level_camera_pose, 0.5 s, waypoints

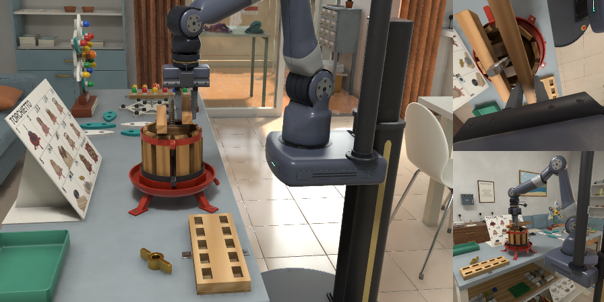R -91 340 1176, 1 100 0, 99 -1 12, 24. Base. Camera 587, 1 35 94, 100 -2 0
R477585544501600500599499512024 B500500500

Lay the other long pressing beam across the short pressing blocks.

R477588544501600500599499513000
